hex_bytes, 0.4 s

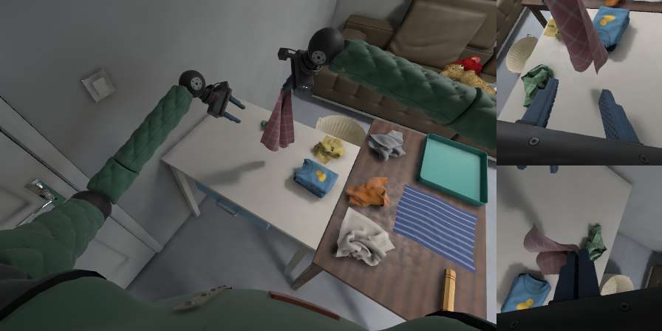R 134 450 667, -31 85 43, -4 -46 88, 2. L -35 569 669, 73 67 8, -31 43 -85, 50. Base. Head 6 53. Camera 1688, 0 81 59, 100 0 0

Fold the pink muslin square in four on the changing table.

7F97F48038037FD768F327048578F57569C06DD8B6800800800800800
